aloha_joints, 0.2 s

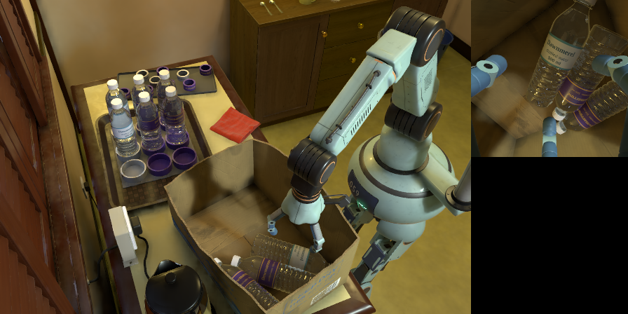R joints -22 19 95 -4 63 -14, 455 172 145, -3 -4 -100, 79 61 -5, 99, tips 0 -58 146, 50 29 146, -49 28 147. Torso joints 316. Base. Camera 835 645 1021, -28 -62 -73, -91 41 0
[-0.383, 0.340, 1.666, -0.066, 1.107, -0.248, 0.70, 0.000, -0.058, 0.146, 0.050, 0.029, 0.146, -0.049, 0.028, 0.147, 0.316, 0.000, 0.000, 0.000]

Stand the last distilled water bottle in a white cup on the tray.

[-0.415, 0.389, 1.651, -0.085, 1.133, -0.311, 0.70, 0.000, -0.058, 0.146, 0.050, 0.028, 0.146, -0.050, 0.029, 0.147, 0.316, 0.000, 0.000, 0.000]
